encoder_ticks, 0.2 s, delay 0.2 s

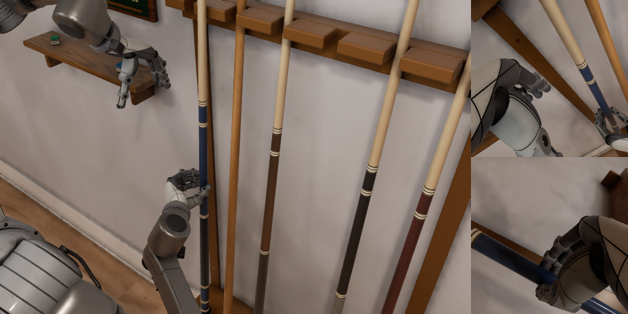R joints 19 35 -51 120 -26 -37 -22, 607 -73 841, 98 -9 -17, 9 100 1, 17, tips 16 33 134, 25 67 136, 8 66 139, -12 66 132. L joints 108 45 -61 104 -99 99 -99, 520 -3 1133, 0 0 -100, -100 0 0, 104, tips 9 10 133, 25 -112 135, 6 -113 135, -11 -113 131. Torso joints 613. Camera -60 -709 1625, 63 49 -60, 61 -79 -1
2263,2446,1464,3418,1748,1631,1802,17,16,33,134,25,67,136,8,66,139,-12,66,132,3272,2558,1355,3232,918,3179,919,104,9,10,133,25,-112,135,6,-113,135,-11,-113,131,613

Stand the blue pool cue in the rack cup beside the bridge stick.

2253,2443,1468,3407,1739,1645,1804,3,21,58,125,24,55,132,7,59,137,-11,61,130,3272,2558,1355,3233,918,3179,919,104,9,10,133,25,-112,135,6,-113,135,-11,-113,131,613
